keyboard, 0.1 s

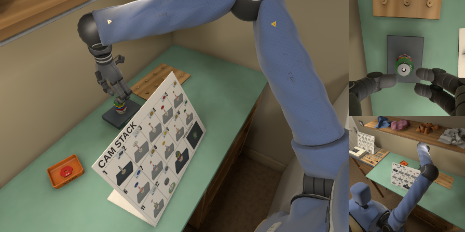R -260 615 650, 0 100 -1, 79 -1 -61, 30, tips 0 -28 159, 15 24 160, -15 25 160. Base. Camera 738, -3 75 66, 100 3 0

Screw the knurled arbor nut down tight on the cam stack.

> a1 f1 w1 q10 x2 thumb 0 5 1 index 0 1 1 middle 0 2 1
